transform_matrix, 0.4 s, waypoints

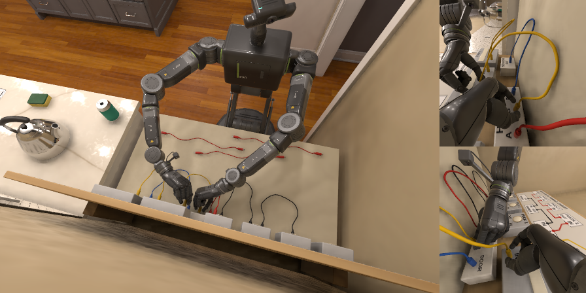R 739 -152 140, 76 29 -59, -1 90 43, 10, tips 14 29 124, 16 65 126, 6 45 66, -10 41 59, -22 41 53. L 739 -100 45, 76 -13 -64, -2 97 -22, 9, tips 14 -30 124, 16 -63 125, 7 -44 66, -10 -41 59, -22 -40 53. Base. Camera 840 58 1013, -39 -14 -91, -24 97 -4
right matrix: -0.652 -0.010 0.759 0.739 0.319 0.903 0.286 -0.152 -0.688 0.429 -0.585 0.140; gripper: 0.010; thumb: 0.014 0.029 0.124; index: 0.016 0.065 0.126; middle: 0.006 0.045 0.066; ring: -0.010 0.041 0.059; little: -0.022 0.041 0.053
left matrix: -0.651 -0.024 0.759 0.739 -0.185 0.974 -0.128 -0.100 -0.736 -0.224 -0.639 0.045; gripper: 0.009; thumb: 0.014 -0.030 0.124; index: 0.016 -0.063 0.125; middle: 0.007 -0.044 0.066; ring: -0.010 -0.041 0.059; little: -0.022 -0.040 0.053
base: 0.000 0.000 0.000

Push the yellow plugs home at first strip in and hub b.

right matrix: -0.652 -0.010 0.759 0.739 0.319 0.903 0.286 -0.153 -0.688 0.429 -0.586 0.139; gripper: 0.009; thumb: 0.015 0.030 0.125; index: 0.016 0.064 0.126; middle: 0.006 0.043 0.072; ring: -0.010 0.040 0.064; little: -0.022 0.040 0.058
left matrix: -0.651 -0.024 0.758 0.739 -0.185 0.974 -0.128 -0.100 -0.736 -0.224 -0.639 0.044; thumb: 0.015 -0.029 0.124; index: 0.015 -0.064 0.125; middle: 0.007 -0.042 0.072; ring: -0.010 -0.040 0.064; little: -0.022 -0.040 0.058
